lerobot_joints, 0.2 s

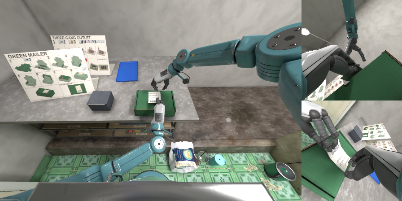R joints 108 15 -132 67 -23 36 102, 580 -58 968, 17 -3 -99, 2 100 -2, 26, tips 15 26 124, 21 67 125, 4 68 125. L joints 18 0 -62 85 84 61 -83, 488 -48 949, 93 -1 -37, -37 1 -93, 0, tips 15 -40 124, 20 -50 125, 3 -51 125. Torso joints 341. Base. Head 0 50. Camera 133 0 1392, 64 0 -77, 0 -100 0
{"right_j1.pos": 108.3, "right_j2.pos": 14.8, "right_j3.pos": -132.1, "right_j4.pos": 66.6, "right_j5.pos": -23.3, "right_j6.pos": 36.2, "right_j7.pos": 101.8, "right_grip.pos": 27, "right_thumb_x.pos": 15.5, "right_thumb_y.pos": 26.1, "right_thumb_z.pos": 124.5, "right_index_x.pos": 21.3, "right_index_y.pos": 67.2, "right_index_z.pos": 125.1, "right_middle_x.pos": 4.1, "right_middle_y.pos": 67.7, "right_middle_z.pos": 124.8, "left_j1.pos": 17.7, "left_j2.pos": -0.4, "left_j3.pos": -61.9, "left_j4.pos": 85.0, "left_j5.pos": 83.7, "left_j6.pos": 61.5, "left_j7.pos": -82.8, "left_grip.pos": 0, "left_thumb_x.pos": 15.2, "left_thumb_y.pos": -39.6, "left_thumb_z.pos": 123.8, "left_index_x.pos": 20.5, "left_index_y.pos": -50.4, "left_index_z.pos": 125.5, "left_middle_x.pos": 3.3, "left_middle_y.pos": -50.7, "left_middle_z.pos": 125.2, "t1.pos": 341.4, "forward.pos": 0.0, "left.pos": 0.0, "turn_left.pos": 0.0, "pan.pos": 0.0, "tilt.pos": 50.4}

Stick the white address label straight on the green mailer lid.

{"right_j1.pos": 104.8, "right_j2.pos": 12.1, "right_j3.pos": -128.7, "right_j4.pos": 64.4, "right_j5.pos": -28.8, "right_j6.pos": 35.1, "right_j7.pos": 106.3, "right_grip.pos": 28, "right_thumb_x.pos": 15.3, "right_thumb_y.pos": 26.4, "right_thumb_z.pos": 124.4, "right_index_x.pos": 21.1, "right_index_y.pos": 67.4, "right_index_z.pos": 125.0, "right_middle_x.pos": 4.1, "right_middle_y.pos": 67.8, "right_middle_z.pos": 124.7, "left_j1.pos": 17.7, "left_j2.pos": -0.4, "left_j3.pos": -61.9, "left_j4.pos": 85.2, "left_j5.pos": 83.7, "left_j6.pos": 61.4, "left_j7.pos": -83.0, "left_grip.pos": 0, "left_thumb_x.pos": 16.3, "left_thumb_y.pos": -48.8, "left_thumb_z.pos": 120.7, "left_index_x.pos": 19.9, "left_index_y.pos": -42.8, "left_index_z.pos": 122.5, "left_middle_x.pos": 3.7, "left_middle_y.pos": -47.6, "left_middle_z.pos": 123.8, "t1.pos": 340.7, "forward.pos": 0.0, "left.pos": 0.0, "turn_left.pos": 0.0, "pan.pos": 0.0, "tilt.pos": 50.4}
